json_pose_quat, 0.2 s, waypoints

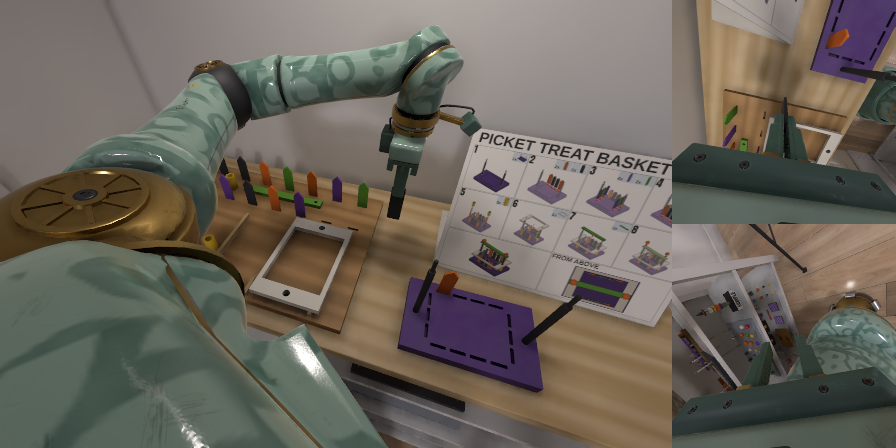R 147 -298 538, 54 37 -76, -69 -32 -65, 34. L 456 333 1023, -1 1 -100, -82 -58 0, 4. Base. Head 54 47. Camera 114 65 1371, 40 55 -73, 81 -59 0
{"right": {"position": [0.147, -0.298, 0.538], "rotation": [0.318, -0.800, 0.489, -0.140], "gripper": 0.034}, "left": {"position": [0.456, 0.333, 1.023], "rotation": [0.002, -0.888, 0.459, 0.006], "gripper": 0.004}, "base": [0.000, 0.000, 0.000], "head": [0.938, 0.816]}

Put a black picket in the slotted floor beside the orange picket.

{"left": {"position": [0.466, 0.279, 1.024], "rotation": [0.003, -0.888, 0.459, 0.005], "gripper": 0.000}}
